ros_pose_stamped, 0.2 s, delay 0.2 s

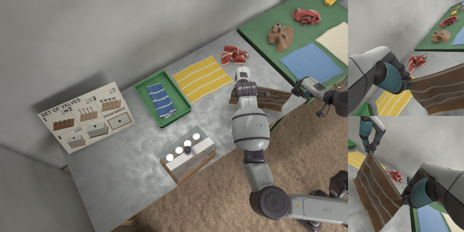R 690 49 223, 35 -6 -93, 92 -18 36, 0, tips 20 52 154, 27 65 155, 6 61 154. L 905 230 223, 19 -17 -97, -76 60 -25, 0, tips 21 -49 154, 32 -62 155, 6 -60 153. Base. Camera 526 850 1268, 37 -20 -91, -58 -81 -6
right_pose: {position: {x: 0.6901, y: 0.0492, z: 0.2225}, orientation: {x: 0.759, y: 0.626, z: 0.118, w: 0.138}}
right_gripper: {position: 0.0000}
right_thumb: {thumb_x: 0.0202, thumb_y: 0.0517, thumb_z: 0.1537}
right_index: {index_x: 0.0275, index_y: 0.0647, index_z: 0.1552}
right_middle: {middle_x: 0.0059, middle_y: 0.0607, middle_z: 0.1543}
left_pose: {position: {x: 0.9052, y: 0.2296, z: 0.2230}, orientation: {x: -0.430, y: 0.894, z: -0.118, w: 0.050}}
left_gripper: {position: 0.0000}
left_thumb: {thumb_x: 0.0208, thumb_y: -0.0486, thumb_z: 0.1537}
left_index: {index_x: 0.0315, index_y: -0.0616, index_z: 0.1547}
left_middle: {middle_x: 0.0062, middle_y: -0.0598, middle_z: 0.1532}
base: {forward: 0.0000, left: 0.0000, turn_left: 0.000}

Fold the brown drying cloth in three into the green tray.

right_pose: {position: {x: 0.7067, y: 0.0299, z: 0.2023}, orientation: {x: 0.792, y: 0.592, z: 0.093, w: 0.115}}
right_thumb: {thumb_x: 0.0255, thumb_y: 0.0841, thumb_z: 0.1393}
right_index: {index_x: 0.0288, index_y: 0.0431, index_z: 0.1457}
right_middle: {middle_x: 0.0068, middle_y: 0.0514, middle_z: 0.1492}
left_pose: {position: {x: 0.9224, y: 0.2107, z: 0.2018}, orientation: {x: -0.417, y: 0.903, z: -0.095, w: 0.039}}
left_thumb: {thumb_x: 0.0253, thumb_y: -0.0806, thumb_z: 0.1401}
left_index: {index_x: 0.0279, index_y: -0.0403, index_z: 0.1453}
left_middle: {middle_x: 0.0067, middle_y: -0.0523, middle_z: 0.1494}
base: {forward: 0.0001, left: -0.0002, turn_left: 0.000}
